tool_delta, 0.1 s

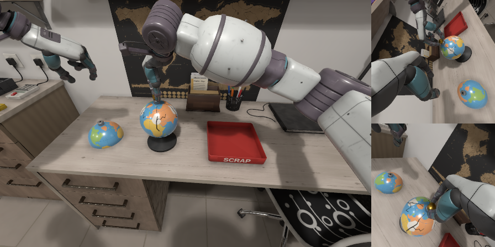R -112 272 517, 1 100 0, -37 1 93, 11, tips 21 34 153, 24 77 155, 9 54 80. L -361 206 510, -16 90 40, -93 0 -36, 26, tips 21 -26 153, 22 -90 154, 9 -54 93. Base. Camera 526, 0 63 78, 100 0 0

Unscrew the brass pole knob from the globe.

R500500500500500500489t500501499i500499499m500501502 L500500500500500500501t500500500i500500500m500500500 B500500500
